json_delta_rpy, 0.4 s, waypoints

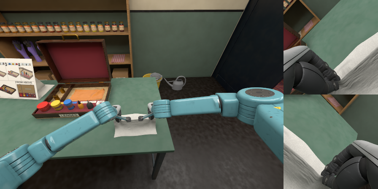R 504 -94 74, 0 0 -100, 100 0 0, 0, tips 14 41 122, 22 50 125, 8 52 127. L 503 92 73, -1 0 -100, -100 1 1, 0, tips 13 -42 123, 22 -51 126, 4 -55 123. Base. Head -5 42. Camera 131 -7 595, 74 -6 -67, -9 -100 0

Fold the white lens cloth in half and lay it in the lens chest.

{"right": {"position": {"x": 0.5, "y": -1.8, "z": 35.4}, "rotation": {"roll": -0.2, "pitch": 0.0, "yaw": 0.0}, "thumb": {"thumb_x": 3.7, "thumb_y": 23.9, "thumb_z": -11.4}, "index": {"index_x": -3.6, "index_y": -18.6, "index_z": -9.5}, "middle": {"middle_x": -3.2, "middle_y": -12.7, "middle_z": -6.9}}, "left": {"position": {"x": 0.7, "y": 2.5, "z": 35.0}, "rotation": {"roll": 0.2, "pitch": 0.0, "yaw": 0.1}, "thumb": {"thumb_x": 4.9, "thumb_y": -27.1, "thumb_z": -13.1}, "index": {"index_x": -4.2, "index_y": 22.6, "index_z": -10.7}, "middle": {"middle_x": 0.2, "middle_y": 4.5, "middle_z": -2.3}}, "head": {"pan": 0.1, "tilt": 0.0}}
